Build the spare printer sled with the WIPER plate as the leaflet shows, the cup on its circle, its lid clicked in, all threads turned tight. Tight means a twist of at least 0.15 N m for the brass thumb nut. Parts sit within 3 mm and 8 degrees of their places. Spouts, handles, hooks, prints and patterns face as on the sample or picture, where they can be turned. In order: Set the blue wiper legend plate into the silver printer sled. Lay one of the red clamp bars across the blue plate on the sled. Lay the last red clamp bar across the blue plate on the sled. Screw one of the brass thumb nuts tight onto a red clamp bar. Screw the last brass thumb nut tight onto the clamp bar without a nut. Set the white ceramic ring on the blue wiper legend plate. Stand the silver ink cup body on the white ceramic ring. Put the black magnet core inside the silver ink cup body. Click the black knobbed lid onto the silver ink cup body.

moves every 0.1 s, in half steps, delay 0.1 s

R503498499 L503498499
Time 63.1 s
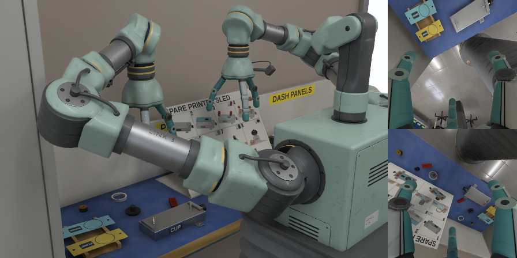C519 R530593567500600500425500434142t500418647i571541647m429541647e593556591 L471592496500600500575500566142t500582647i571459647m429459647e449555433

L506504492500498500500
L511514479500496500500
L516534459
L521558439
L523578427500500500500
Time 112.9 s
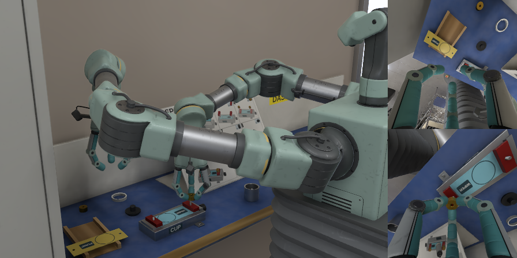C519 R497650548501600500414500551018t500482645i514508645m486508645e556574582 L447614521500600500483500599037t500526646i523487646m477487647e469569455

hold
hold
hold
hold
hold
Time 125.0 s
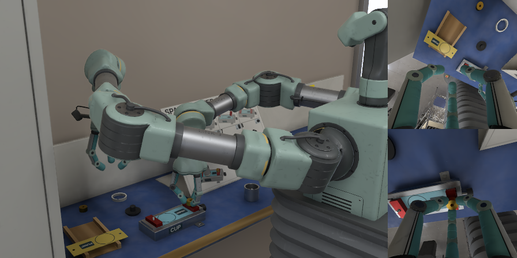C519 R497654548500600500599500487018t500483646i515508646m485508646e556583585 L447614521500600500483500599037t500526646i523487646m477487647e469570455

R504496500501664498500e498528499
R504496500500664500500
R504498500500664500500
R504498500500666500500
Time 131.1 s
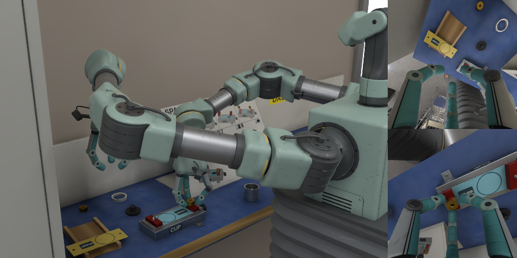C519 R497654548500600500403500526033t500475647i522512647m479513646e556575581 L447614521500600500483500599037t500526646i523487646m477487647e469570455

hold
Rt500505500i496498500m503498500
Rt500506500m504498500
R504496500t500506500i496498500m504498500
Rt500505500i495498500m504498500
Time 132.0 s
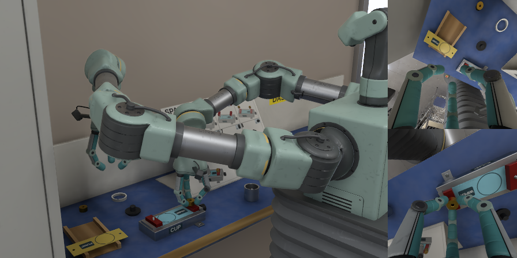C519 R497654548500600500403500526020t500482647i516509647m484509647e556575581 L447614521500600500483500599037t500526646i523487646m477487647e469570455

Rt500514493i484491490m515491491
Rt500510496i489494494m510495495
R502496501499506502500i488494493m511494494
R502496501500544500500t500510496
R502496501500586500500t500511495e499516502
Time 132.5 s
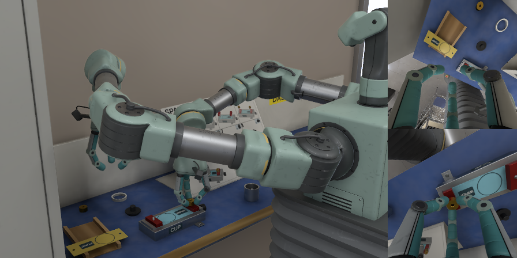C519 R497654548500600500404500527018t500484647i515508646m485509646e556575581 L447614521500600500483500599037t500526646i523487646m477487647e469570455

R502496501500624500500
R503496499500642500500t500512494i485493492m513493493
R502496501500650500500t500514493i484492491m515492491
R504496502500654500500t500515492i482491489m516491490
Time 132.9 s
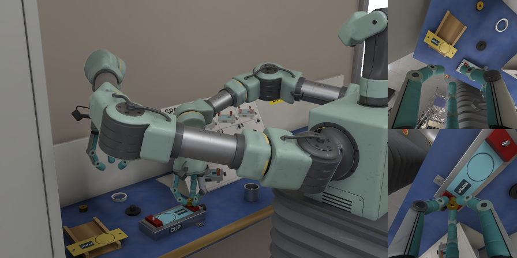C519 R497654547501600500434500575018t500484646i515508646m485509646e556577582 L447614521500600500483500599037t500526646i523487646m477487647e469570455

R504496502502654501500
R504494502502654501500i482491490
R504494502502654501500
R504494502500654500500
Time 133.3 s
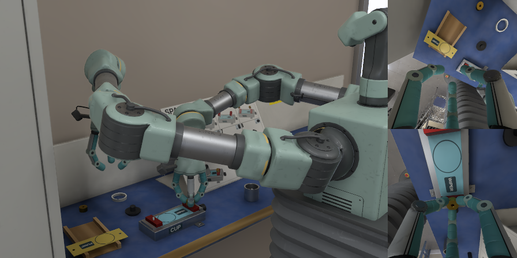C519 R497654547501600500505500600017t500484646i515508646m485509646e556578582 L447614520500600500483500599037t500526646i523487646m477487647e469570455

R504494502500656500500
R504494500500656500500e500524504
R504494500500656500500
R504494500500656500500
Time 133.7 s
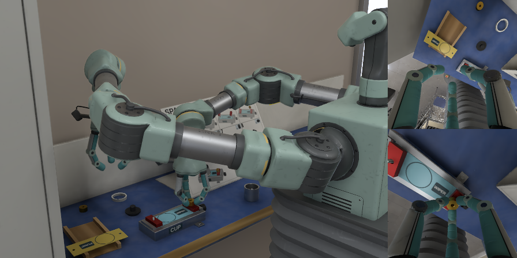C519 R497654547500600500574500567017t500484646i515508646m485509646e556579583 L447614521500600500483500599037t500526646i523487646m477487647e469570455

R504494500500654500500
R504494500500654500500
R504494500500654500500
R504494500500654500500
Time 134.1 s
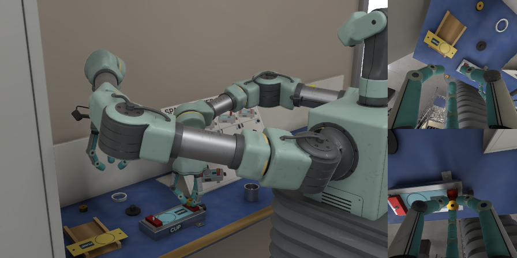C519 R497654548500600500600500495017t500484646i515508646m485509646e556583584 L447614521500600500483500599037t500526646i523487646m477487647e469570455

R505494498501656498500
R505494498501656498500
R505494498501656498500
R505494498500654500500
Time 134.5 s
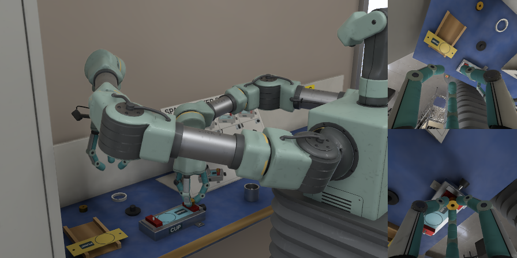C519 R497654548500600500567500426017t500484646i515508646m485509646e556585585 L447614521500600500483500599037t500526646i523487646m477487647e469570455

R505494498500654500500
R505494498500654500500e498532499 Le499502506
R504494497500654500500
R503494499500654500500
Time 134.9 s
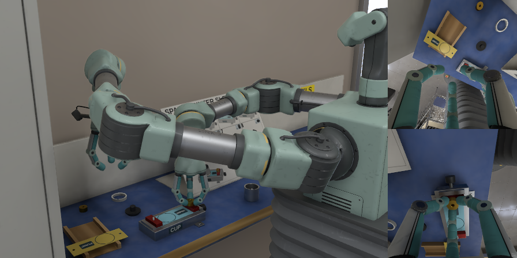C519 R497654548500600500486500401017t500484646i515508646m485509646e557590585 L447614521500600500483500599037t500526646i523487646m477487647e469570455

R503494499500654500500
R503494499500648500500
R503494499500612500500
hold
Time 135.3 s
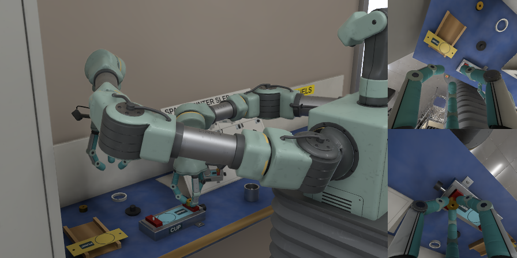C519 R497654548500600500427500431017t500484646i515508646m485509646e557593586 L447614521500600500483500599037t500526646i523487646m477487647e469570455

R503494499500532500500
hold
hold
hold
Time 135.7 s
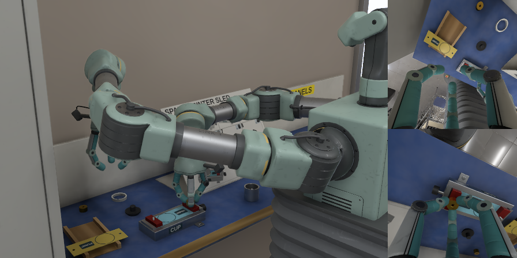C519 R497654548500600500414500448017t500484646i515508646m485509646e557595585 L447614521500600500483500599037t500526646i523487646m477487647e469570455

hold
Rt500510495i486493492m513493493
Rt500504499i495497498m505498498
Rt500499500i501500500m499500500
Rt500498500i502501500m498501500
Rt500497499i502502499m497502499
Rt500497499i503502499m497502499
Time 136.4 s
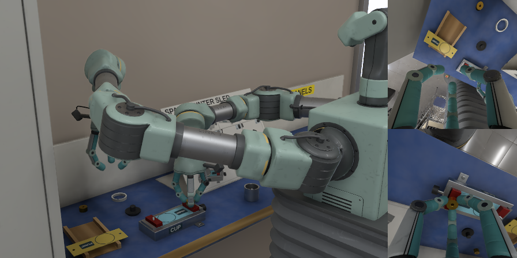C519 R497654548500600500414500448022t500481647i517509646m483509646e557595585 L447614521500600500483500599037t500526646i523487646m477487647e469570455

Rt500494499i504503500m496503500
Rt500495500m497502501
R504498500500492500500t500497501
R504498500500456500500
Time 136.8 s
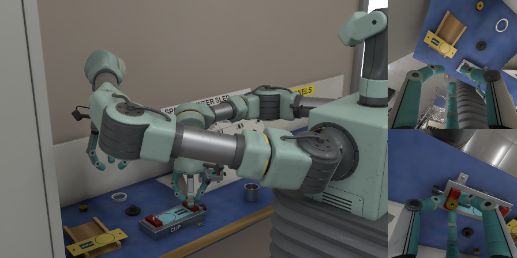C519 R497654548500600500415500448032t500475646i521512646m479512646e557594585 L447614521500600500483500599037t500526646i523487646m477487647e469570455

R504496500499414502500
R504494500499378502500
R504494502499358502500
R504494502500350500500
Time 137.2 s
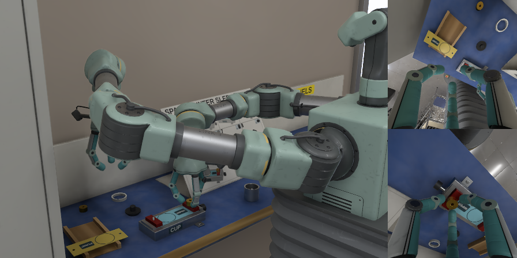C519 R497654547500600500441500419033t500475647i521512646m479512646e557593586 L447614521500600500483500599037t500526646i523487646m477487647e469570455

R502496501502348501500
R503496499502346501500
R503496499499346502500
R504496500500346500500
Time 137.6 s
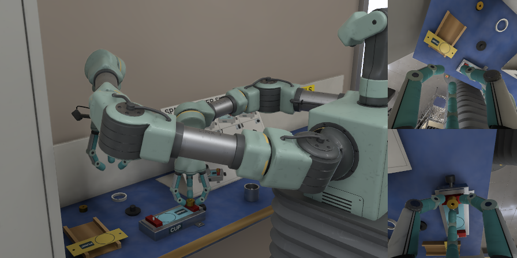C519 R497654548500600500514500401033t500475647i521512646m479512646e556588585 L447614521500600500483500599037t500526646i523487646m477487647e469570455

R504496500500346500500e498486495
R504498500500346500500
R503498499500344500500
R503498499500344500500
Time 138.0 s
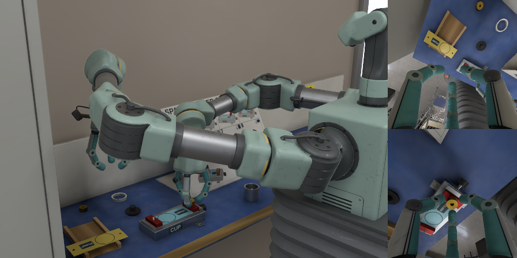C519 R497653548500600500580500440033t500475647i521512646m479512646e556585585 L447614521500600500483500599037t500526646i523487646m477487647e469570455

R503496499499344502500
R503496499499346502500
R504496500500346500500
R504496502500346500500
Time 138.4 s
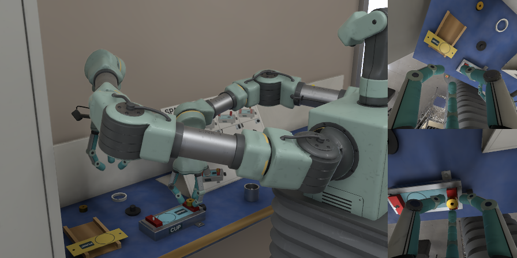C519 R497653548500600500599500514033t500475647i521512646m479512646e556582584 L447614521500600500483500599037t500526646i523487646m477487647e469570455

R504498500500346500500
R503498499500346500500
R503498499500346500500
R504498500500346500500
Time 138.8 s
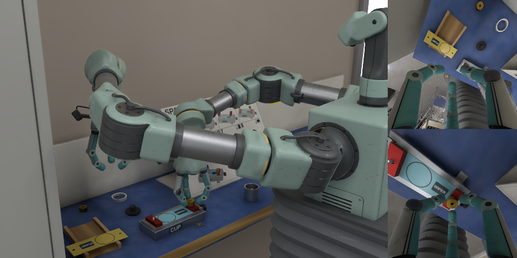C519 R497654548500600500560500580033t500475647i521512646m479512646e556579583 L447614521500600500483500599037t500526646i523487646m477487647e469570455

R504496500500346500500
R504496500500344500500
R502496501499344502500
R503498499500344500500
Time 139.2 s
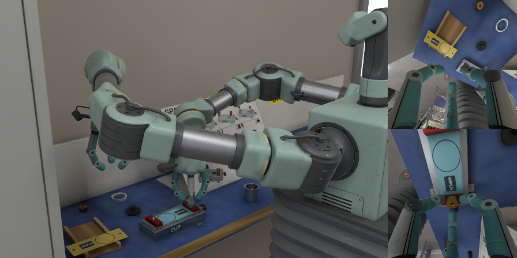C519 R497653548500600501487499599033t500475647i521512646m479512646e556577582 L447614521500600500483500599037t500526646i523487646m477487647e469570455

R503500499500346500500
R504500500500346500500
R504500500500354500500
R504500502500388500500
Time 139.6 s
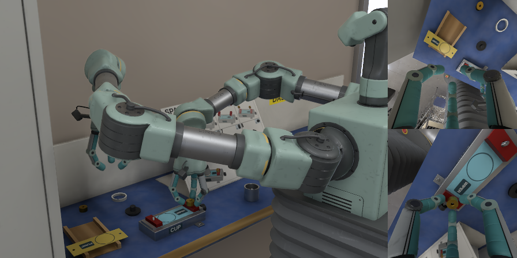C519 R497654548500600500420500561033t500475647i521512646m479512646e556575582 L447614521500600500483500599037t500526646i523487646m477487647e469570455

hold
R503498499
hold
hold
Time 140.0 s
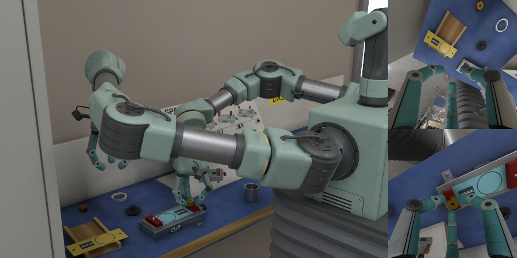C519 R497654548500600500404500526033t500475647i521512646m479512646e556575581 L447614521500600500483500599037t500526646i523487646m477487647e469570455

hold
Rt500505500i498499501m503498501
Ri492496501
Rt500506500i496498500m504498500
Rt500505500i495497500m505497500
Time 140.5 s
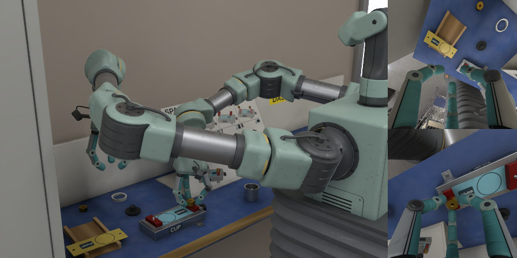C519 R497654548500600500403500526028t500479647i519511647m481511647e556575581 L447614521500600500483500599037t500526646i523487646m477487647e469570455

Rt500502499i497498498m503498498
Rt500505497i492495496m508496496
R504498502t500508495i488493493m511494494
Rt500510495i487492493m512493494
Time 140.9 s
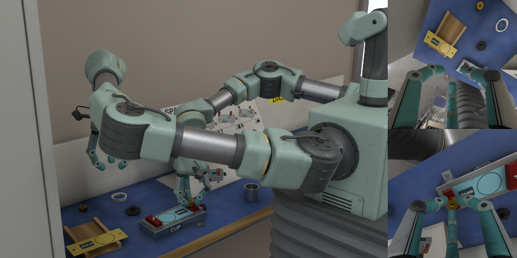C519 R497654548500600500403500526020t500482646i515509646m484509646e556575581 L447614521500600500483500599037t500526646i523487646m477487647e469570455

R504498500500506500500i487492493
R504496500500542500500e499514502
R504496500500586500500i486492493
R504496500500624500500
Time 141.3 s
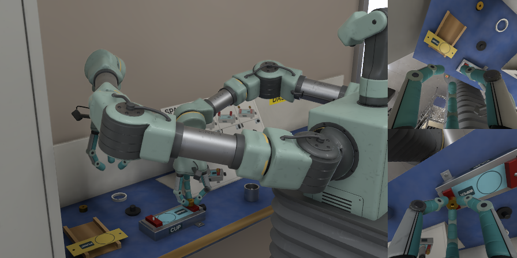C519 R497654548500600500408500539018t500483646i515509646m486509645e556576582 L447614521500600500483500599037t500526646i523487646m477487647e469570455

R504496500500644500500
R504496500500650500500t500511496i485491492m512492494
R504496500500654500500t500512494i484490490m513491492
R504496500500654500500t500513494i482489489m515491491
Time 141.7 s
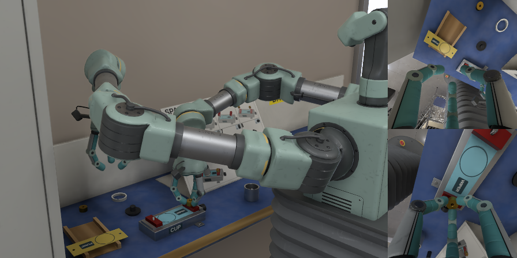C519 R497654548500600500449500586018t500483646i515509646m486508646e556577582 L447614521500600500483500599037t500526646i523487646m477487647e469570455

R504496500500654500500
R503496499500654500500
R503496499500656500500
R503496499502656501500
